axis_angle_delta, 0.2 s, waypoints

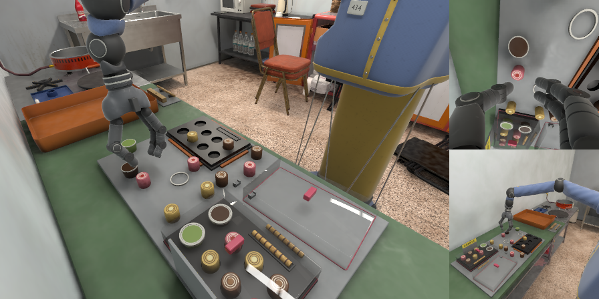R 935 -110 109, 0 24 -97, -97 -23 -6, 40, tips 0 -32 176, 15 31 178, -15 31 178. Camera 1048 424 490, -46 -66 -60, -81 59 -2

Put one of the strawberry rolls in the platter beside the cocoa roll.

position: 2.1 0.9 -1.7; rotation: 0.21 0.42 -0.88 8.5; gripper: 4.0; thumb: 0.0 0.0 0.0; index: 0.0 0.0 0.0; middle: 0.0 0.0 -0.1
